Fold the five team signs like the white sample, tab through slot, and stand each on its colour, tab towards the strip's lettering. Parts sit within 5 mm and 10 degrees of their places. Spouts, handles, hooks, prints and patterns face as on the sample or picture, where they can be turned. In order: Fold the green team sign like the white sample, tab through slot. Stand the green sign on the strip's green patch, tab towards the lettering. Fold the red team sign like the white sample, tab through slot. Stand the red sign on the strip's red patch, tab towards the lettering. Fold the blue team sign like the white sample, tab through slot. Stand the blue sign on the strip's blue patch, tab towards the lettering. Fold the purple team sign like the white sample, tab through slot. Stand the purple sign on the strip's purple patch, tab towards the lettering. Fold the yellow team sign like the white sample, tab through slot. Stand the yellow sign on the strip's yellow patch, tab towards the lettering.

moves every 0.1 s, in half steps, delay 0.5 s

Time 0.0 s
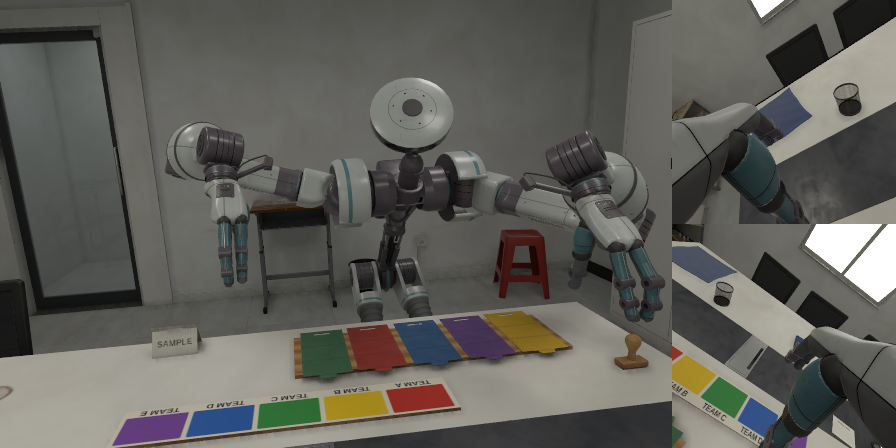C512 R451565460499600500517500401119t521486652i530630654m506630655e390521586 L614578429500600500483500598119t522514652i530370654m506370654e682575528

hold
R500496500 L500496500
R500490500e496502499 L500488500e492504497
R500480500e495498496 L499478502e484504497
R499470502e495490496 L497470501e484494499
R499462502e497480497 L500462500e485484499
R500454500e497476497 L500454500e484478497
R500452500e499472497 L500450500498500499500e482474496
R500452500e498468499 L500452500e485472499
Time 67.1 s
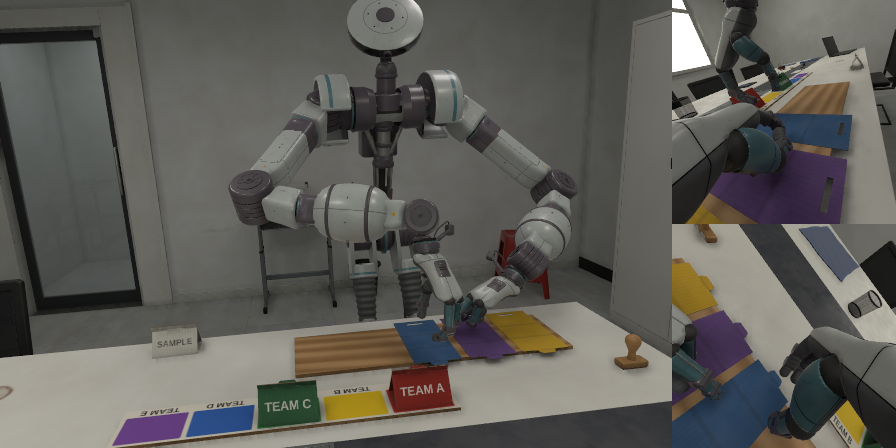C512 R553618496476594524542532415057t521519653i530597655m506597655e446545542 L583640526459591507566524571000t544404617i540364649m507450581e685566628

hold
R503502499
R511516487497492497500 L496508499502502501500
R525532477493486496500 L495516496
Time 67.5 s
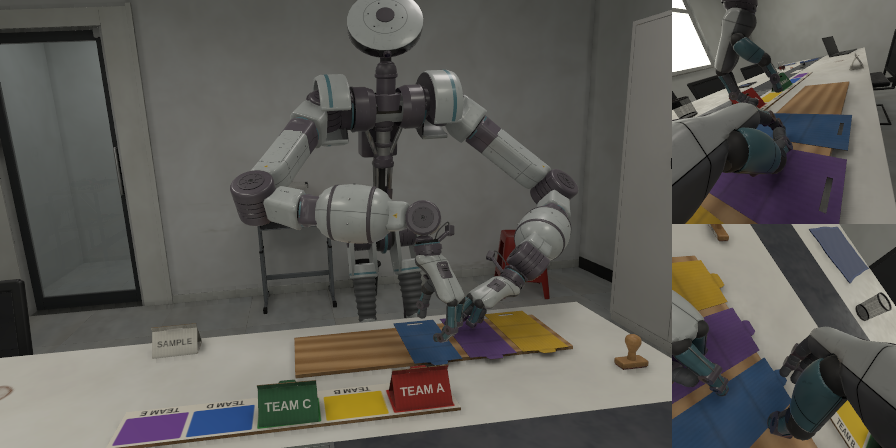C512 R553619497475593525544534417057t521519653i530597655m506597655e447545541 L583640526459591507566524571000t544404617i540364649m507450581e685566628

R529544476491486495500 L497520497
R529548482491490495500 L499516497500502500500
R518548496491494495500 L502516501
R511542506492498493500 L503518503
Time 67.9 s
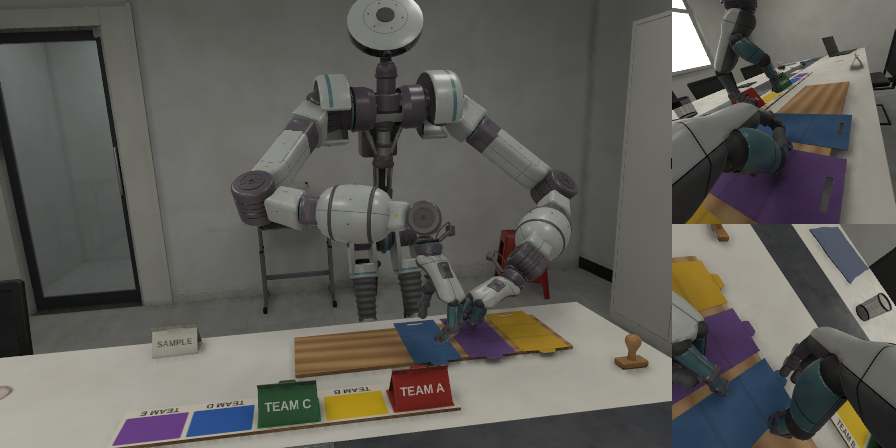C512 R554620497475594525544534417057t521519653i530597655m506597655e447546541 L583640526459591507566524571000t544404617i540364649m507450581e685566628

R502534507492500493500e491516514 L503518505
R497528508492500493500e487510513 L501520504
R498518506493500496500e488508511 L501518503
R499510504495500496500 Li499503502
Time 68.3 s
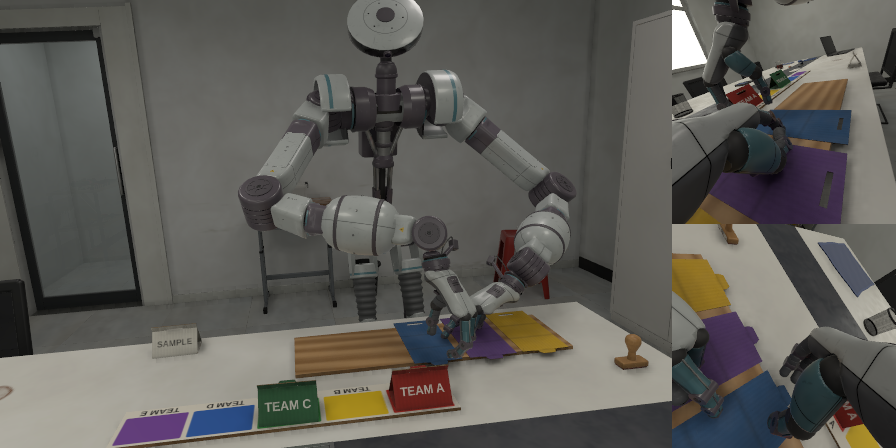C512 R560629492476595517553528420058t521519653i530597655m506597655e451549541 L582644526459591508567524570000t544404617i540364649m507450581e683568627

R500506506500500500500 Li498504502
R499504508507500504500i500501500 L497510501504500495500i497505503
R501502503517500512500 Li497508504
R503498497526500517500 L498510499i497509504m500501499
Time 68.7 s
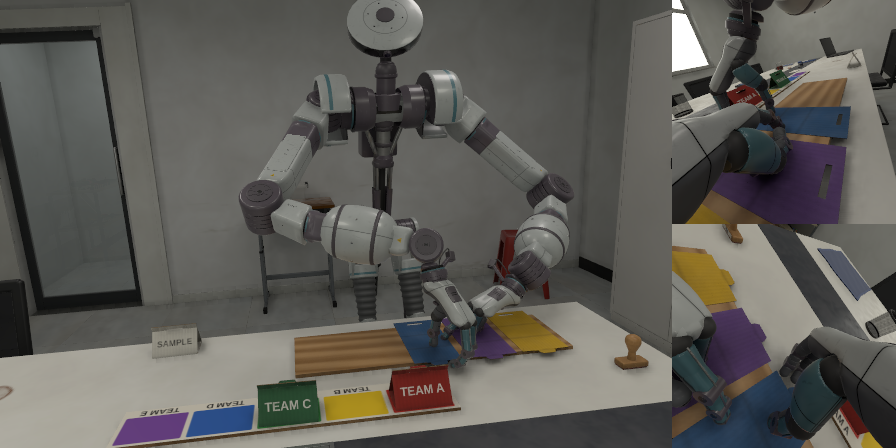C512 R560635493480597512554521418057t521519653i530597655m506597655e451553544 L583646526458590507566526570000t544404617i542359647m507450581e682570628

R506492496529500520500 Li496510504
R504486495527498520500i501498500 Li496511505
R503478499517498512500 Li495512505m501500500
R501472504i501496500 L500510500i495513505
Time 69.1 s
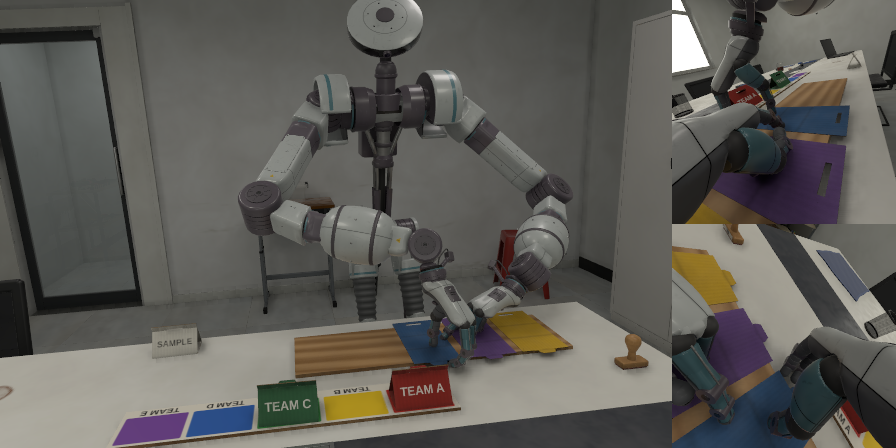C512 R560635494479597512554522418058t521519653i529599655m506597655e450553545 L583646526457590507566526570000t544404617i542357647m507450581e682570629

R496470511497500497500i501495500 Li495514505
R496472518490500492500i501494500 Li495515505
R496472526484506491500 Li494514505m499500500
R496472532481512487500i500493500e454500518 Li494514505
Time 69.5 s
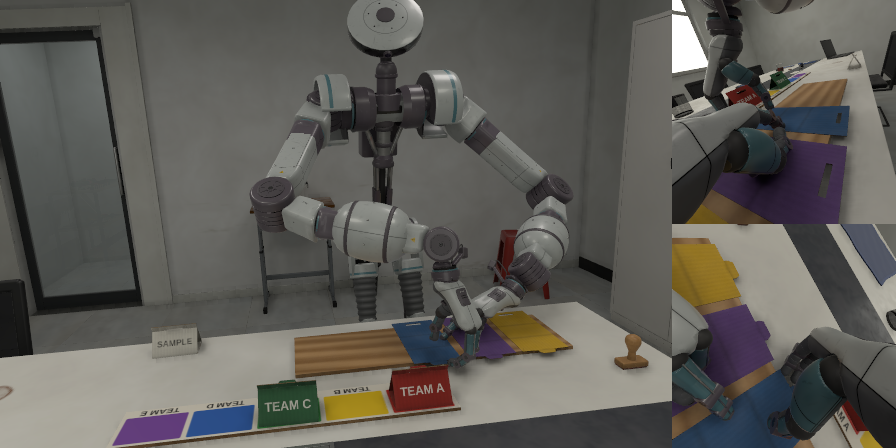C512 R561633494468590529550542424059t521519653i530600655m506597655e459550539 L583646526457590507566527570000t544404617i542358648m507450580e682570629

R495476540479518487500 L502514501i494514505
R492480544479524489500i500495500 Li494514505
R487484546478528490500 Li494515505
R484488549478530490500 Li493515504
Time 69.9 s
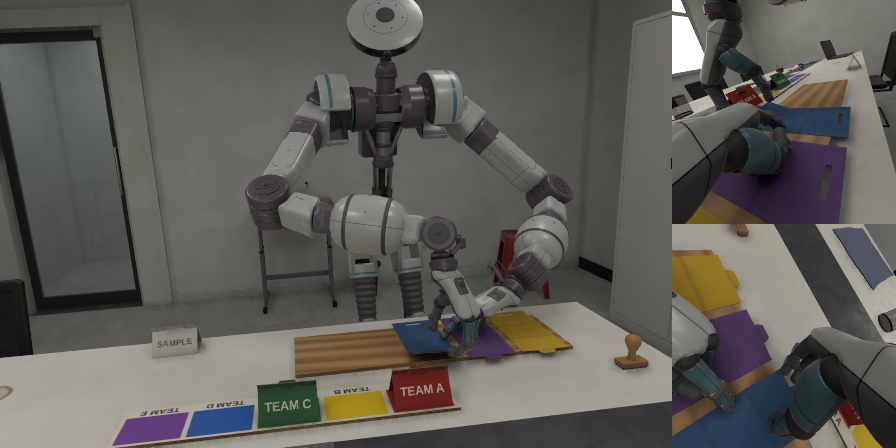C512 R560627496471592525551537422059t521519653i530600655m506597655e456549539 L582646526457590506566527570000t544404617i542362649m508450580e682570629

R478496552481530487500i500500499
R477500551480530483500e461530546
R477500551479528482500i500501500e463530547
R480498552476524484500i500501500e472532547 L504516501
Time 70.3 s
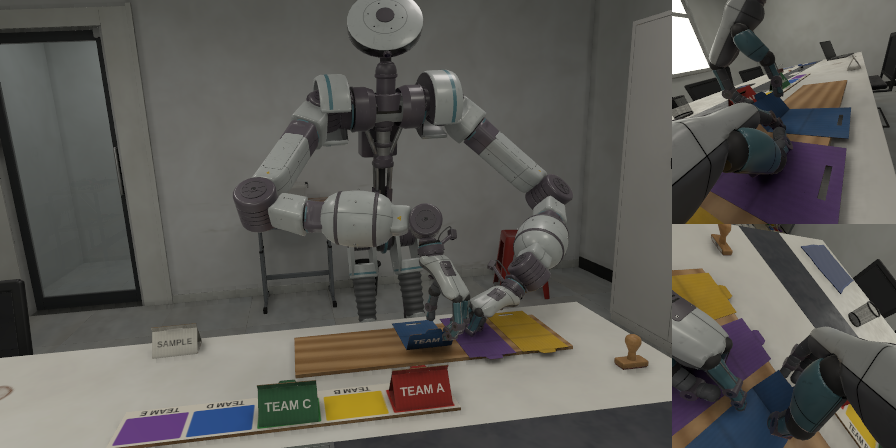C512 R559622504482598513540519411056t521519653i530594655m506597655e447551544 L582646526456590506566527570000t544404617i541363649m507450580e682570629

R485498552477518488500i500501500e479530544 L504516501
R489498547479510493500 Li494515505
R494504538482504498500i499501500 L504516501
R496514532485500499500
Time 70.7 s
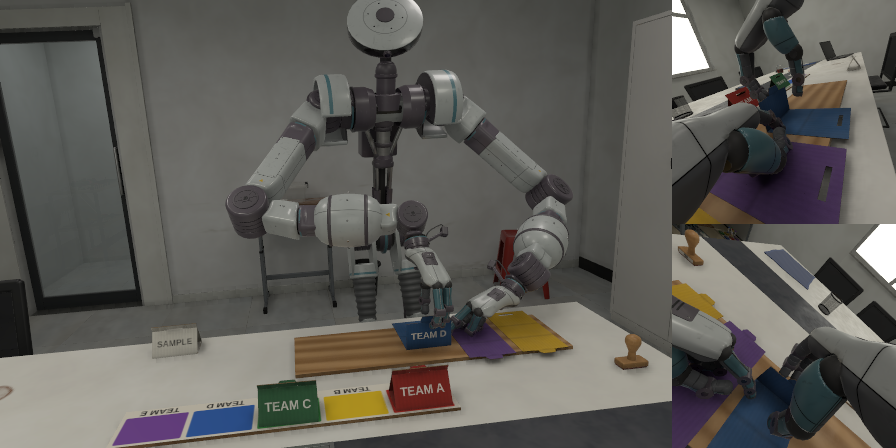C512 R555621514495600500521502402057t521519653i530595654m506597655e439557553 L582646526456590506566527570000t544404617i541363649m507450580e681570629

R499520523487500500500i500501500
R499522516489500501500
R500522513492500499500 Li493514505
R499520510494500498500
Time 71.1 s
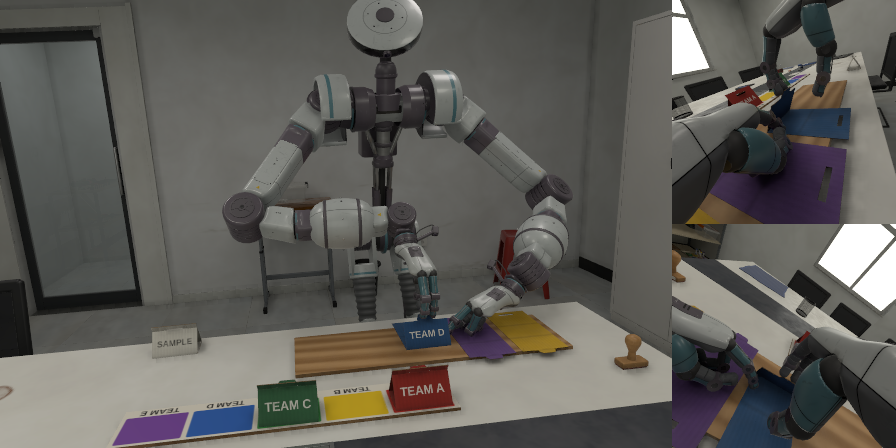C512 R553620524502599484509484402057t521519653i530596654m506597655e434563562 L582645526456590506566527570000t544404617i540364649m507450580e681570629

R499520508496500499500
R499518508496500501500e501506504 Li494514504
R501520511496500501500m500498499e503506505 Li494513504
R501518515e503510509
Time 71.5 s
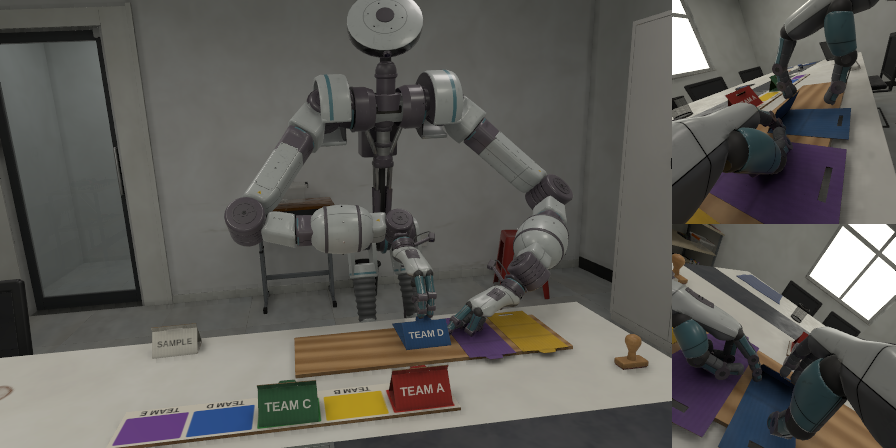C512 R552623528502597475509475404058t521519653i530597654m506598655e434567567 L582645526456590506566528570000t544404617i540364650m507450580e681570629

R501518530500506500500m501500500e509520516 Li494514504
R504516539502512501500m500501500e521530518
R511518535506516500500e532536517
R516522522508518501500e538534513
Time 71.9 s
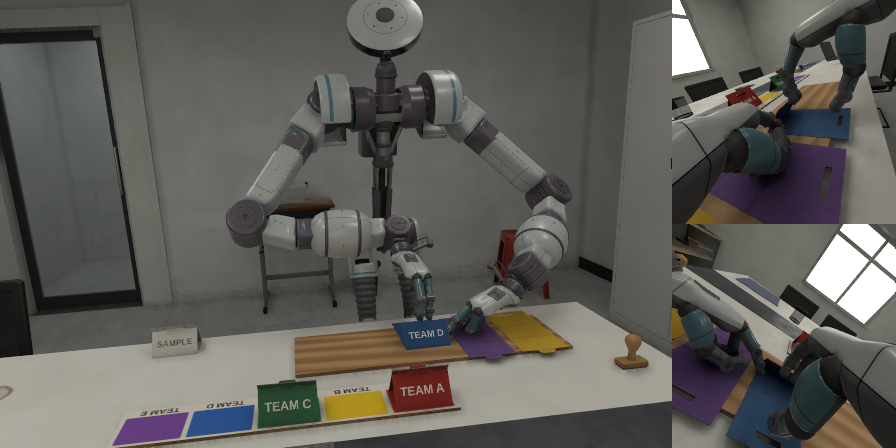C512 R552627530503596471509471405058t521519653i530597654m506597655e433569569 L582645526456590506566528569000t544404617i540364650m507450580e681570629

R514520509510514501500 Li494513503
R508516501508508501500
R503508497
R501504498502502501500
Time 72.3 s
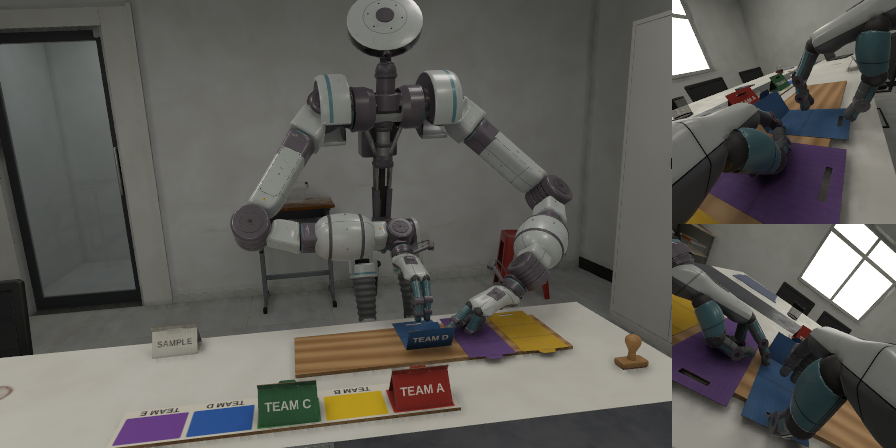C512 R552630537501596471504471404058t521519653i530597654m506597654e436573572 L582645526456590506566528569000t544404617i540364650m507450580e681571629

Li494514504
hold
hold
Li495514505
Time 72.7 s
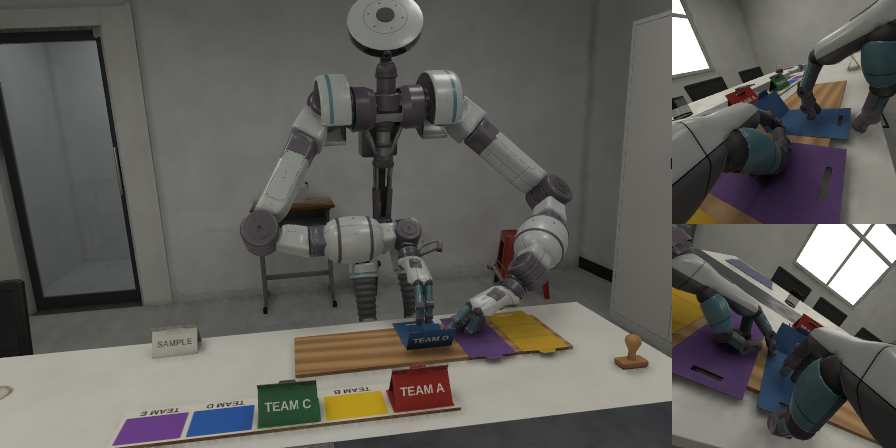C512 R555634539499597477495477403058t521519653i530597654m506597654e442578574 L582645526456590506566528569000t544404617i540364649m507450580e681570629

R501500496 Li495515505
Li495514505
R501502496
hold
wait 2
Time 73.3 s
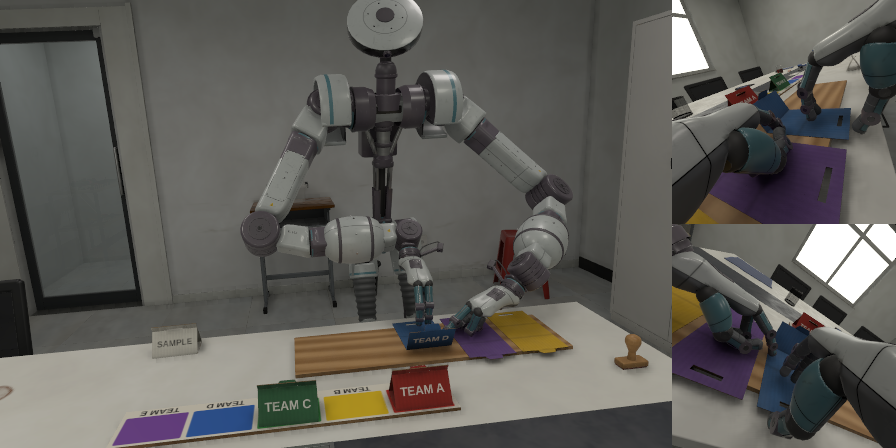C512 R555634539499597477495477403058t521519653i530597654m506597654e442578574 L582645526456590506566527569000t544404617i540364649m507450580e681570629

R495506496503498499500 L503518503i494514504
R490512492504498499500 L504518508
R491512489
R497508489500500500500
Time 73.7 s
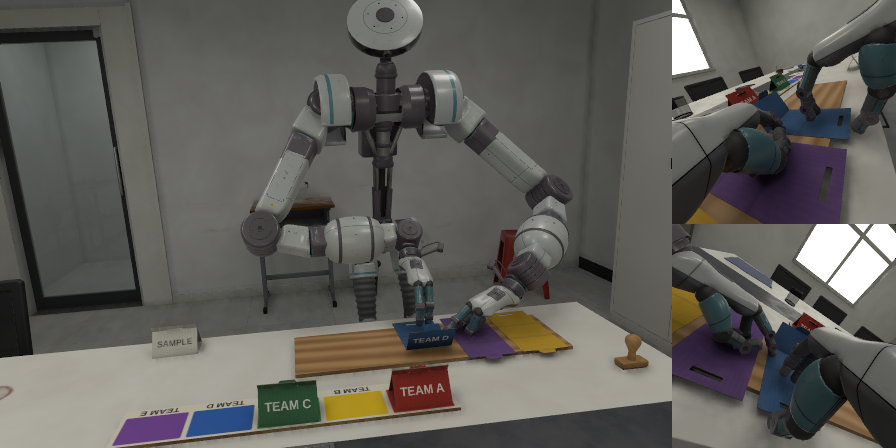C512 R555634539499597477495477403058t521519653i530597654m506597654e442578574 L582645526456590506566528570000t544404617i540364650m507450580e681570629

R502502494487500502500 L503516503
R503498499472500501500e508510507
R501496504464500501500 Li496515505
R500494506461500502500t502503500
R501492509463500502500t502504500e515516511
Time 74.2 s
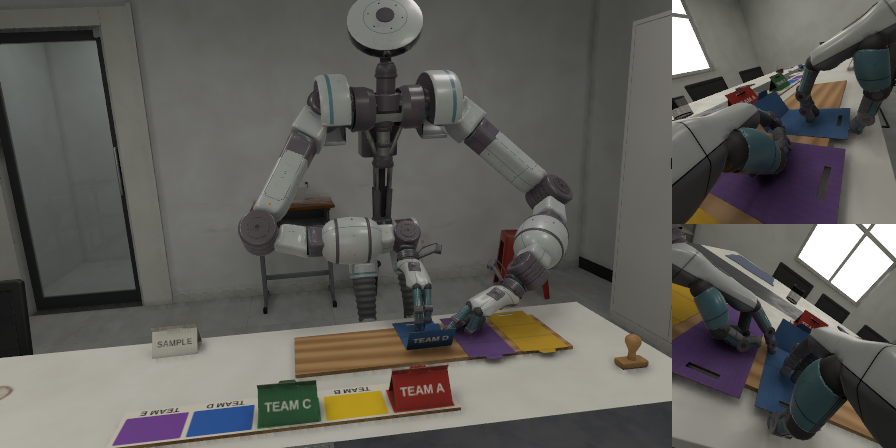C512 R553636538499598479496479402058t521519653i530597654m506597654e440577574 L582645526456590506566528570000t544404617i539363649m507450580e682570629

R502486507468500502500t502505500e515512505 Li496516505
R503478499479500499500e509504499
R501472492t501506500e502496494
R501464484500502500500e498488487 Li496516504
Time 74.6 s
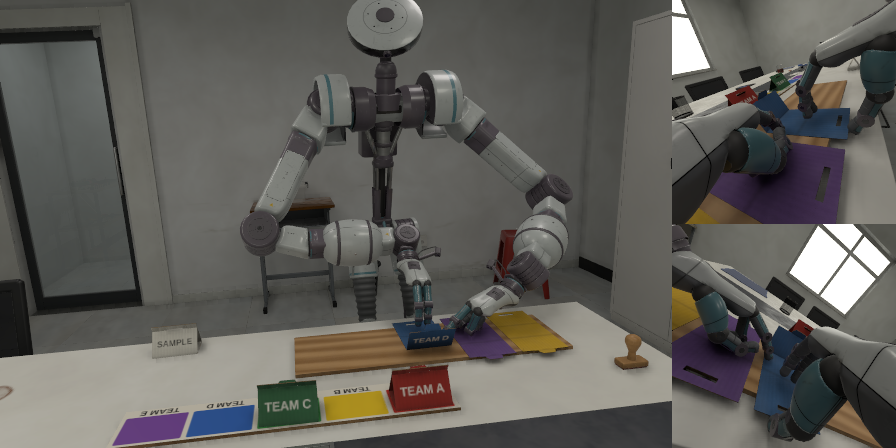C512 R554634538499594465496465406061t520516653i530597654m506597654e441578575 L582645526456590506566527570000t544404617i539363649m507450580e682570629

R502460475506502500500t502506500 Li497516504
R504462468513500500500t502506500
R504466463517500499500 Li498514504
R503470459522500499500
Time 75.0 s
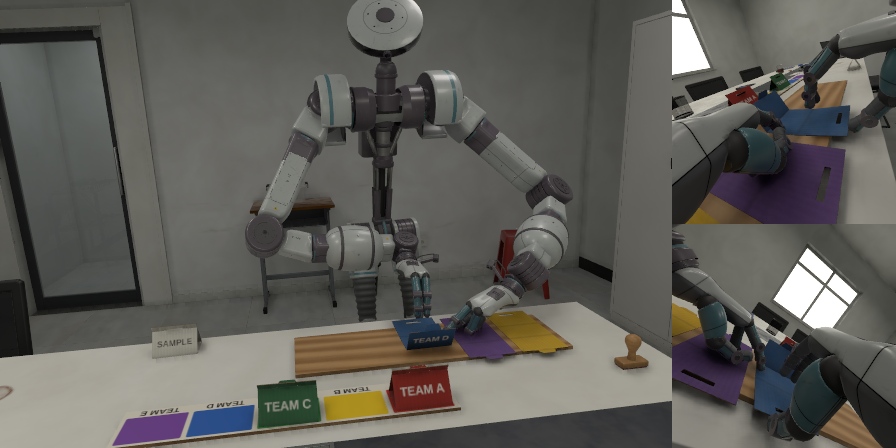C512 R554631539498585447497447416061t521516653i530597654m506597654e443581577 L582645526456590506566527570000t544404617i539363650m507450580e682570629

R502476456523500499500t501501500e495476471 Li498514504
R494484454525498500500e487470470
R487490451525496500500t500499500e475464475 L501518504i498514504
R476490446522492499500t499499500e461456478 L501518503
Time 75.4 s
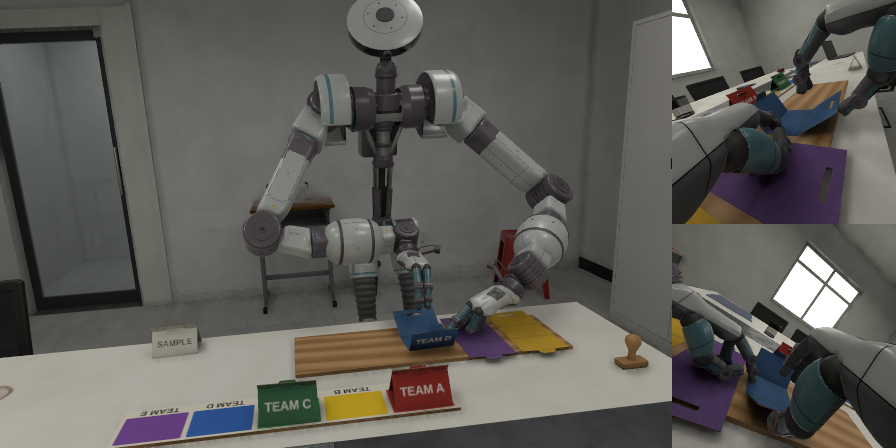C512 R554623535498587450496450413057t522520653i530597654m506597654e442578574 L582645526456590506566527570000t544404617i539365650m507450580e682570629

R467488441518488497500t499499500e451448482
R462492437515488499500t499499500e448448485
R465498435511488499500t499499500e456452487 Li497513504
R470504437508490501500t499499500e465460490
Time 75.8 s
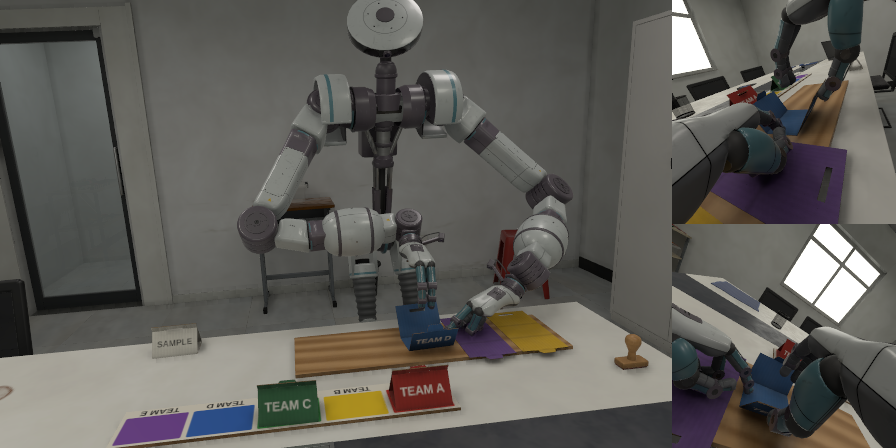C512 R554618527498594465496465406055t523522653i530597654m506597654e441573568 L582645526456590506565527570000t544404617i539364650m507450580e682570629

R477512444510492501500t499499500e476466490
R485516451519494500500
R491522457529496501500t499500500
R499522466535500503500
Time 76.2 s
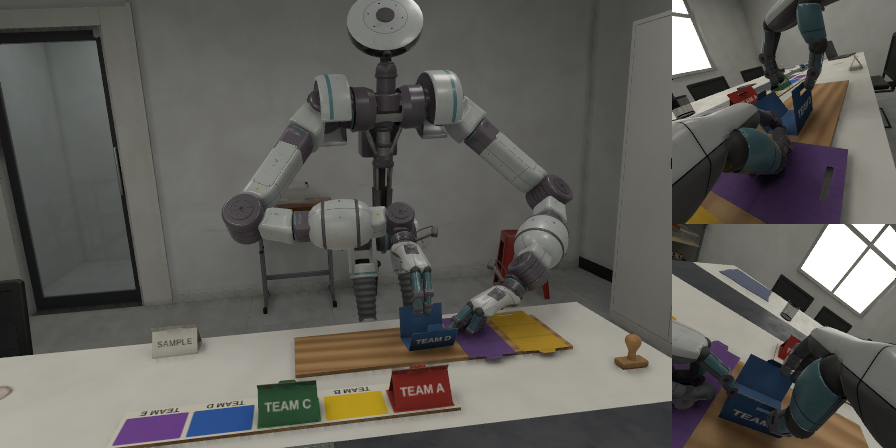C512 R548616516500598479503479402057t522520653i530597654m506597654e432563564 L582645526456590506565528570000t544404617i541365650m507450580e682570629

R501520477537500504500 Li496512505
R503514486537500504500
R502510494534498505500
R506504506524484504500e511482479 Li496511504
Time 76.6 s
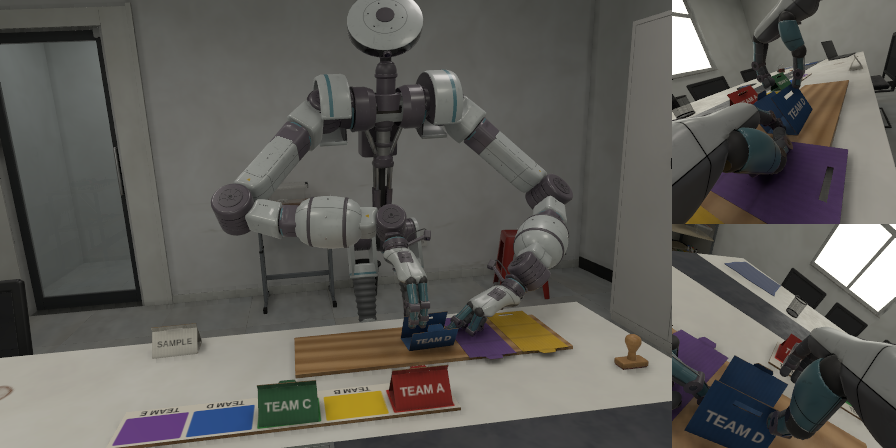C512 R543619505501599488510488401058t522519653i530597654m506597654e427555561 L582645526456590506566527570000t544404617i541365650m507450580e682570629

R511500516512468502500e499480485
R511496523502462501500e489482494 Li496511503
R511496529498462499500e485488501
R509494528495462496500e479488506 Li496510503
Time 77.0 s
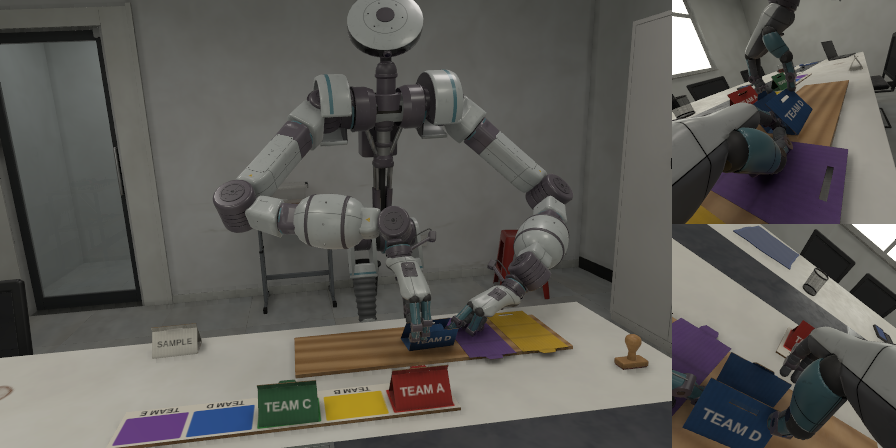C512 R543623501499599514510514401058t521518653i530597654m506597654e431553556 L583645526456590506566528570000t544404617i541364650m507450580e682570629

R509498530493460496500t501500500e477488507 Li496512503
R508502526492460493500
R509500522492462493500
R508502520494462494500
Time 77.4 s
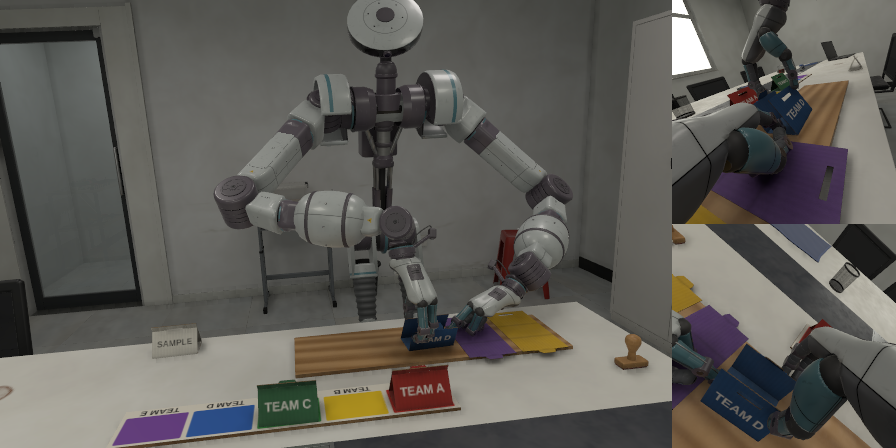C512 R544623504492597524527525407059t521518653i530597654m506597654e432549552 L583645526456590506566528570000t544404617i540364650m507450580e682570629

R511500518494460492500
R508502513494460492500i500500501
R505504510496464492500 Li496512504
R503504505497478495500
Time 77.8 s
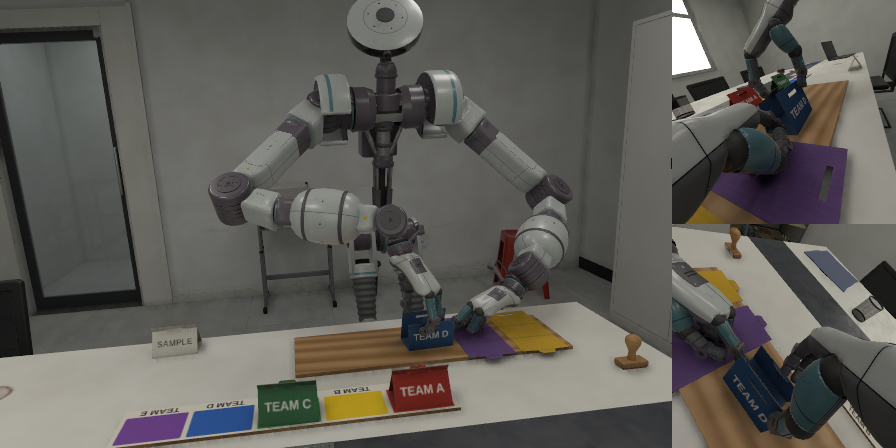C512 R546622510489598516554519418059t521518653i530597654m506597654e428547553 L582645526456590506566528570000t544404617i540364649m507450580e682570629

Ri500499500
hold
hold
R506506496501494498500
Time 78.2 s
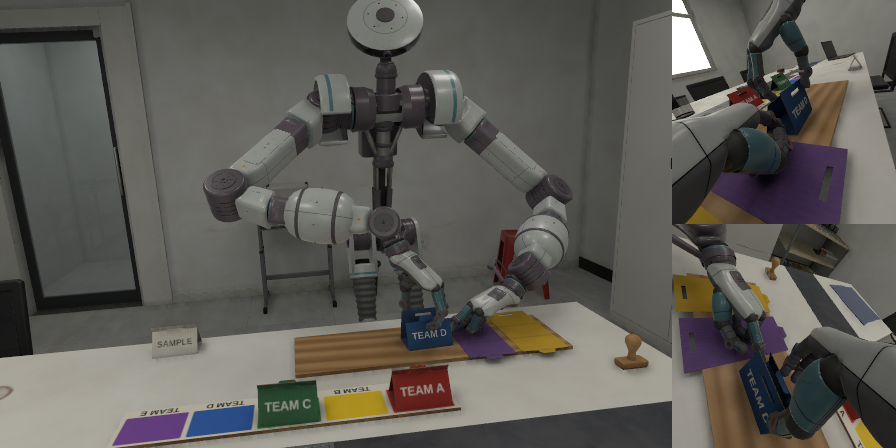C512 R548622514490599507576512436059t522518653i530598654m506597654e425544555 L582645526456590506566528570000t544404617i540364649m507450580e682570629

R511512493501490498500
R509516491500492500500e513496487 Li497512505
R504516493
R500512494t499501500i499499499 L499516504
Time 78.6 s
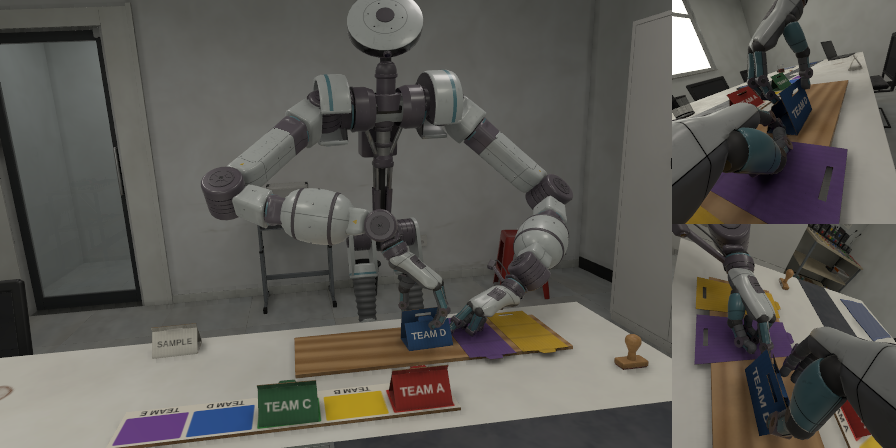C512 R549622514492600505582510443059t522518653i530597655m506597654e423543555 L582645526456590506566528570000t544404617i540364649m507450580e682570629

R500512494 L497514503i497511504
R500512494 L497512503i497510503
R500512494 L497512503i497510503
R500512494i501500500 L497510503
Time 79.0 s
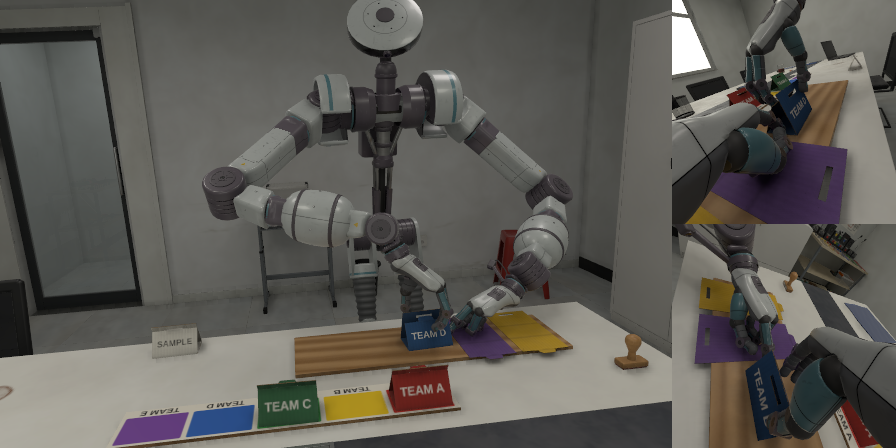C512 R550624513492600505585509447059t522518653i530597655m506597654e425543554 L582645526456590506566528570000t544404617i540364649m507450580e682570629

R499512496 L499510504
R501510498i501501500 L499510504
R501510498 L499508504i498508502
hold
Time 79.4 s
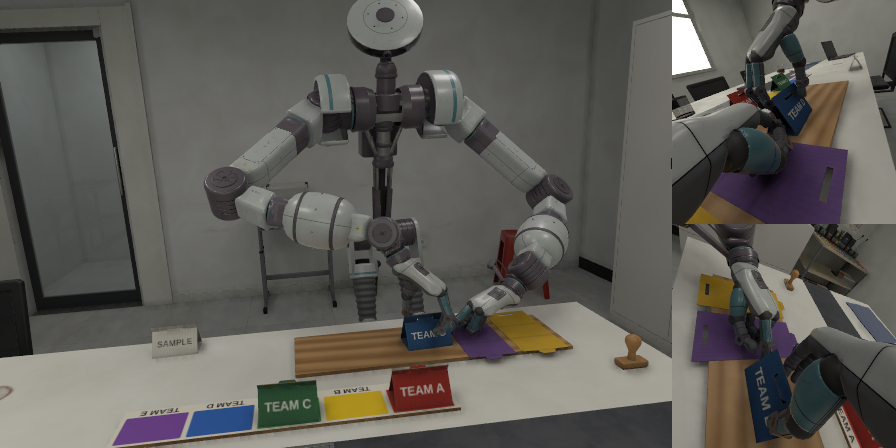C512 R551626512492600505585509448058t521519653i529596654m506597654e426543553 L582645526456590506566527570000t544404617i540365651m507450580e682570629

Ri500500501 Li499507502
hold
Li499506502
R500504500502502501500t499502499 Li500506502
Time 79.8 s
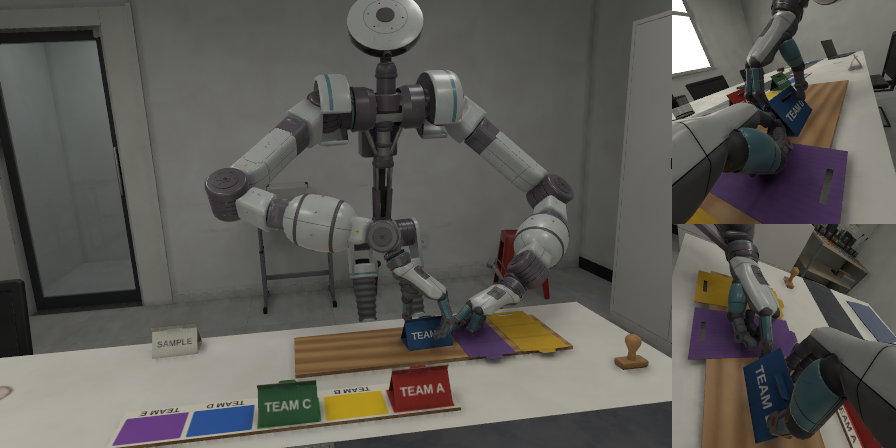C512 R551628511492600505585509447058t521519653i530597654m506597654e426544553 L582645526457590506566527570000t544404617i539366651m507450580e682570629

R497498501502516501500 L501508504
R495492503500530500500 Li500505502
R491486501500538500500 L501504504
R487484500499540502500t500499501 Li499505501
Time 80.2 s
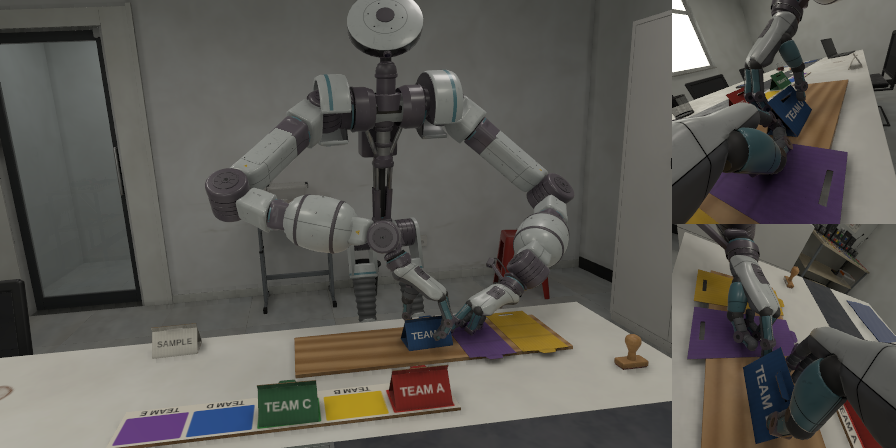C512 R551628511492600505585509447059t522518653i530598655m506597654e427544553 L582644526458590507566526571000t544404617i539366650m507450580e682569628

R488486498499538502500 L499500504
R490490499501538503500t500501501i500498500m500499501e503514509 L499498504i499504501
R490492499502540501500t500505500i500494500m500496501e506514506 L501496503
R490492499500540500500t500509500i500491500m500492501 L504494501
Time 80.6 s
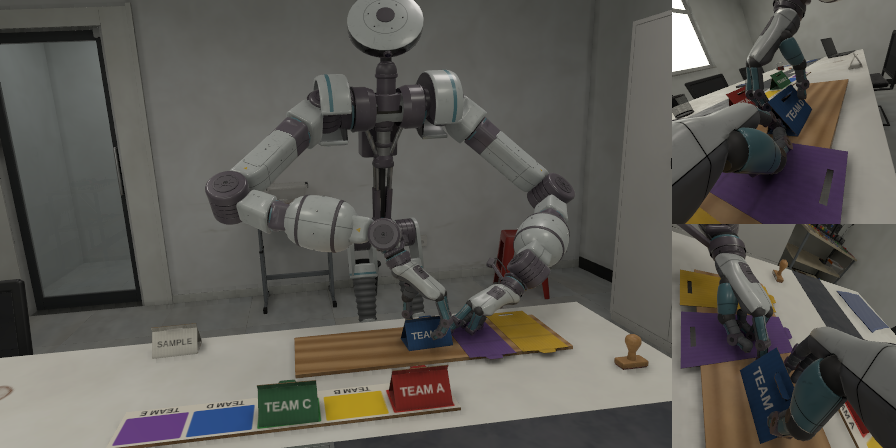C512 R550627512493600507576510436057t521520653i530597655m506597654e426546555 L582645526458590507566525571000t544404617i540365650m507450580e682569628

R491496501501538503500t500511500i500489500m500490500 L509494503i501498499
R494494500501536503500t500511500i500489500m500489500 L518490502i501497499
R496498499499532502500t500511500m500489500 L537490504i501495499
R496502499499528502500t500504500i500493500m500494500 L554490508
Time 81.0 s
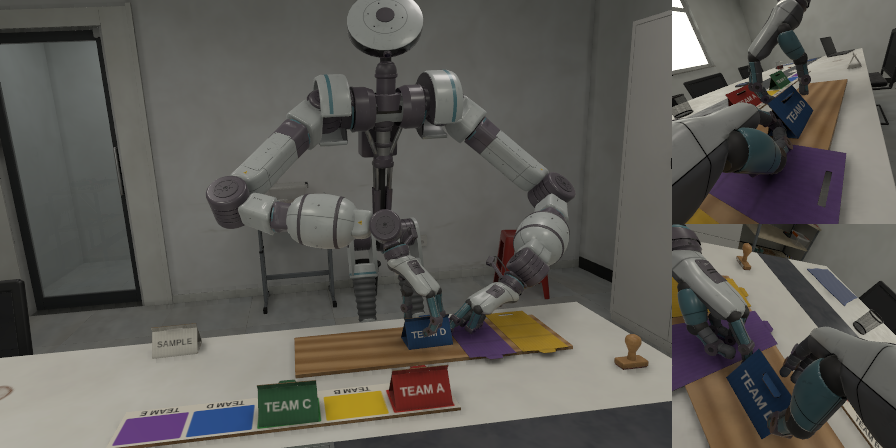C512 R547624511494599509554511417057t521520654i530596655m506597654e426550558 L582644526459591508567524571000t544404617i539368651m507450580e683569628

R498500499499520502500t500504500m500495500 L571492509i500498499
R499500502501514503500t500502499i500496499m500498499 L581498510e528474528
R499502502t501511497i500492497m500495498 L587502510e528474530
R500502500500502500500t500501500i500499500m500499500 L590502509500498500500e523474531
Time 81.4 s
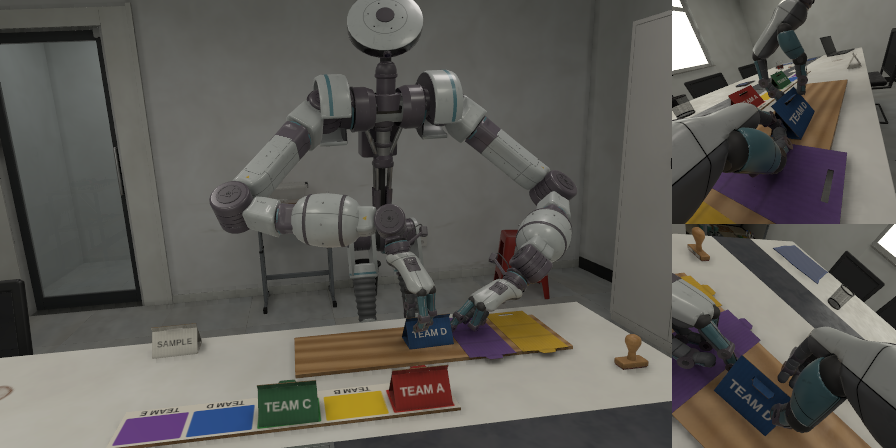C512 R546622511497599511529512405032t521532654i530583655m506585655e428554559 L585642526459591508567524570000t544404617i540367650m507450580e685567628

Rt500499501i500502501 L579500510
L560500510
L534504507
hold
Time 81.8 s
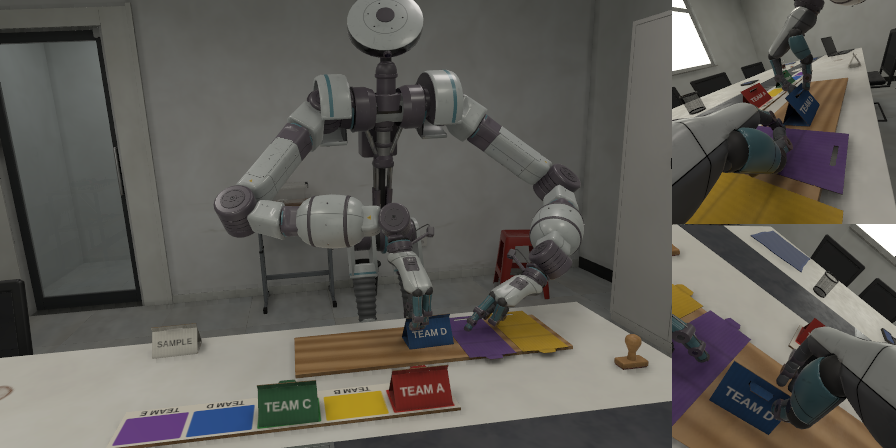C512 R545622511498599512515512402020t521537653i530577655m506579654e430557560 L600640528459591508567524570000t544404617i540364649m507450580e690562634

hold
hold
hold
L500500500
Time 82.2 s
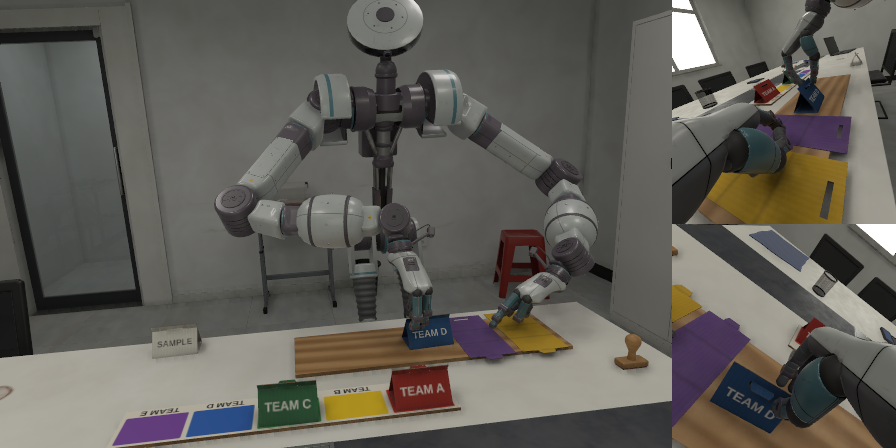C512 R545622511498599512515512402019t521538653i530577655m506578655e430557560 L615640530459591507566524571000t544404617i540364649m507450580e694558640

R499500502
hold
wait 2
Rt500505500i500495500m500496500
Rt500506500i500494500m500494500
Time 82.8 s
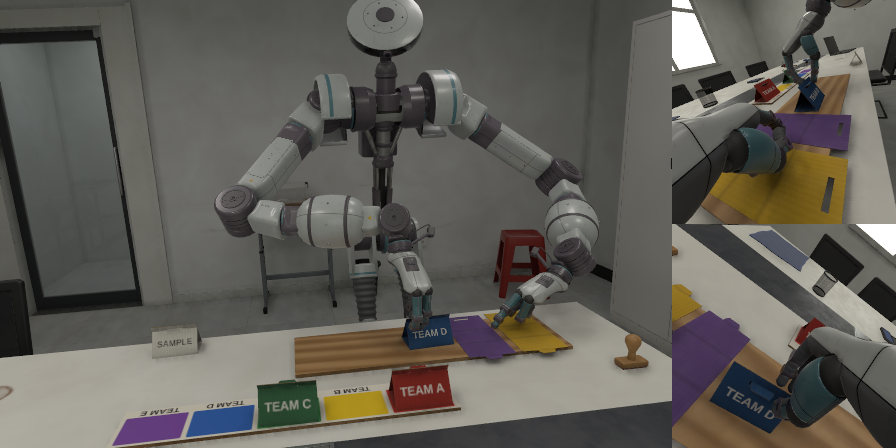C512 R545622511498599512516512402019t521538654i530577655m506578655e430557560 L616640530459591507566524571000t544404617i540364649m507450580e694558640

Rt500506500i500494500
Rt500506500i500493500m500494500
Rt500505500i500494500m500494500
Rt500505500i500494500m500494500
R499498502i500496499m500495499
R499494502t500504499m500499499
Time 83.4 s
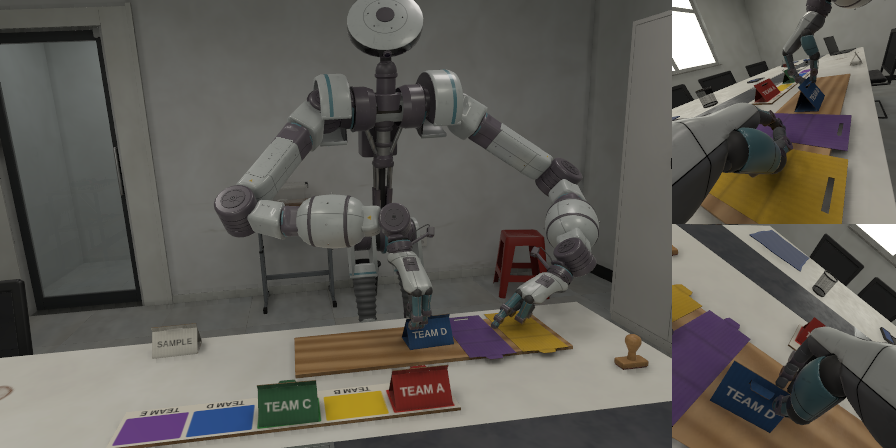C512 R545622511498599512516512402010t521542654i530573655m506574655e430557560 L616640530459591507566524571000t544404617i540364649m507450580e694558640

R500486500t500504498
R501476498
R500478500
R500488500
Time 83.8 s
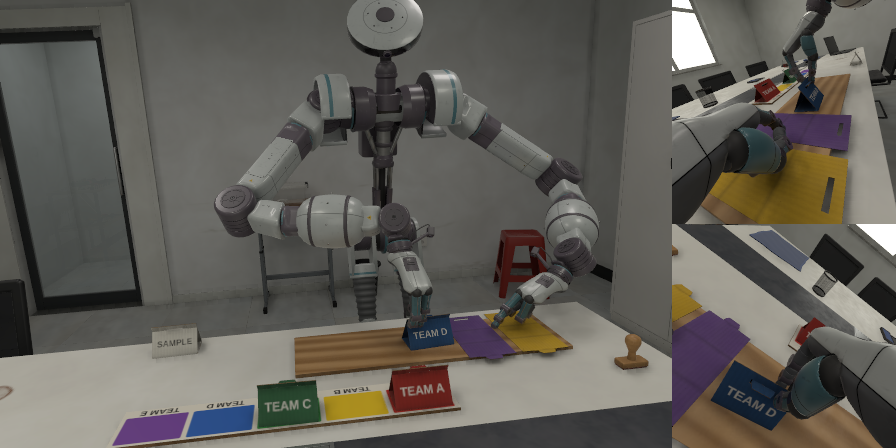C512 R545622511498599512516512402001t521546654i530567656m506568655e430557560 L616640530459591507566524571000t544404617i540364649m507450580e694558640

hold
R500500500
hold
R489498496e491490497
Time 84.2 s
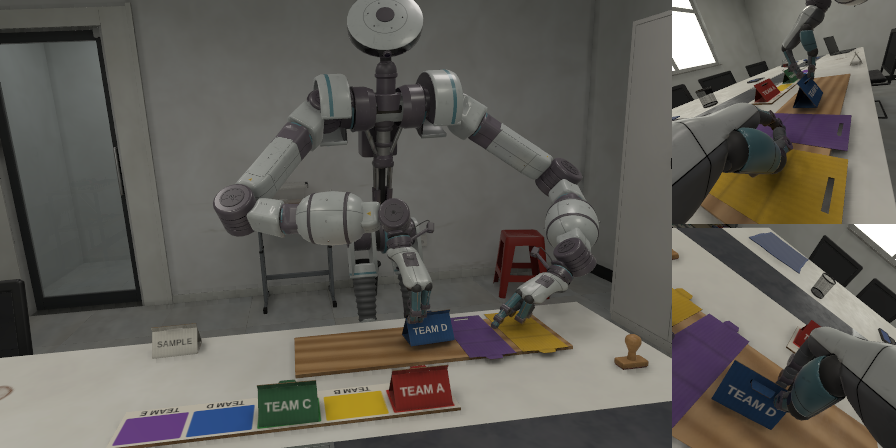C512 R545619511498599511516512402000t521547653i530567655m506568655e430556560 L616640530459591507566524571000t544404617i540364649m507450580e694558640

R472494490e477482501
R448490480500502500500e458472511
R427486473e442462521
R410484468e432452528
R398486466503502499500e428448533
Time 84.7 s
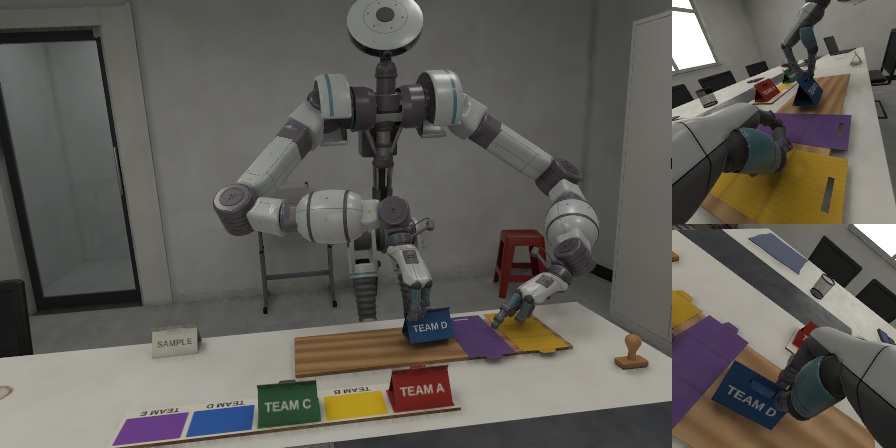C512 R545618511498599512516512402000t521547653i530567655m506568655e430556560 L616640530459591507566524571000t544404617i540364649m507450580e694558640

R394486464e429446537
R393488462e432444539
R392492464500502500500e439446539
R393492462e443448538
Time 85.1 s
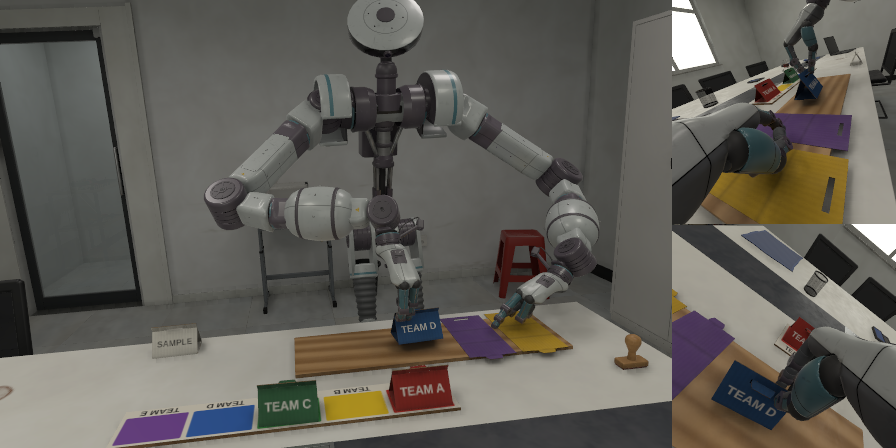C512 R535616508498599511515511402000t521547653i530567655m506568655e422550562 L616640530459591507566524571000t544404617i540364649m507450580e694558640

R392494464500502500500e449450538
R390498463e456452538
R390498463500502500500
R392500464
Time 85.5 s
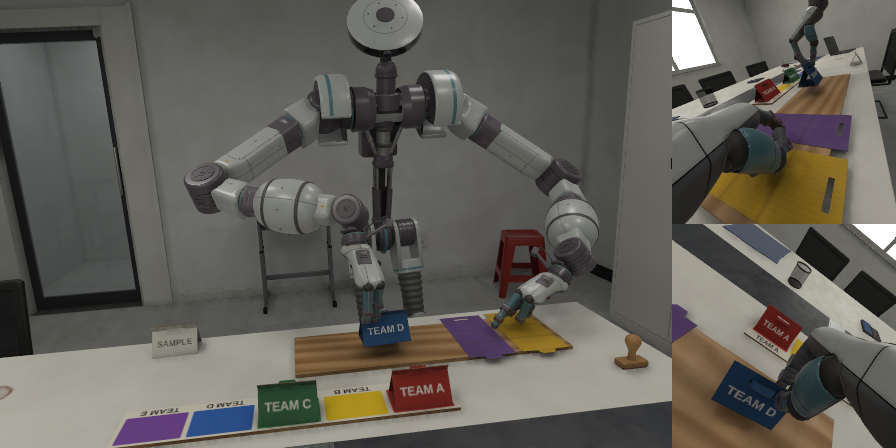C512 R513613501498599512514512402000t521547653i530567655m506568655e407539569 L616640530459591507566524571000t544404617i540364649m507450580e694558640

R392500464500502500500
R391498461
R390498463500502500500
R392500464
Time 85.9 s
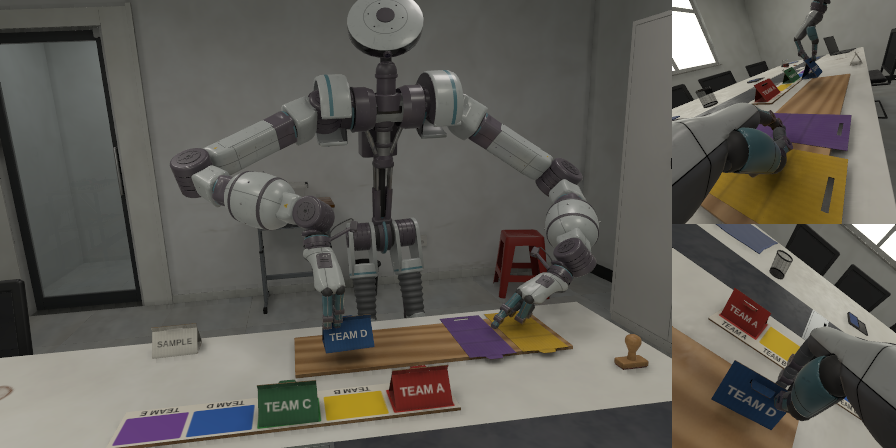C512 R490612493498599512513512402000t521547653i530567655m506568655e396528578 L616640530459591507566524571000t544404617i540364649m507450580e694558640

R395500461500502500500e487472513
R398502453
R404504440499502502500
R414510429
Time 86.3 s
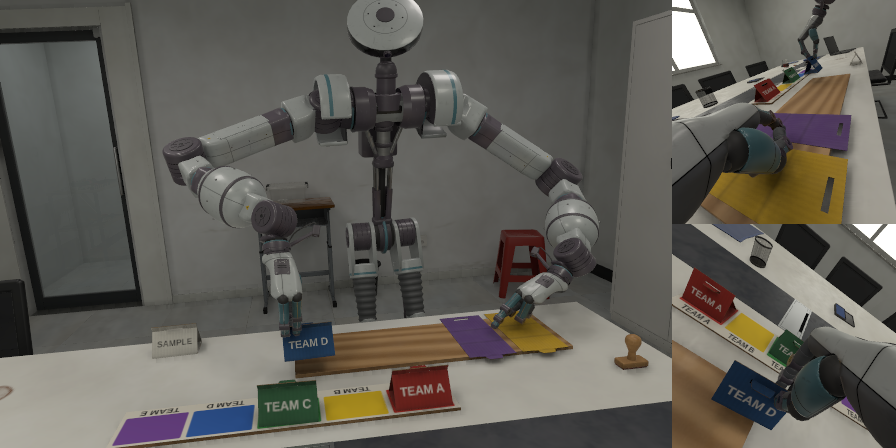C512 R468611485499599513512513402000t521547653i530567655m506568655e389520585 L616640530459591507566524571000t544404617i540364649m507450580e694558640

R434510413
R453514400500502500500
R474518401
R491516408499502502500
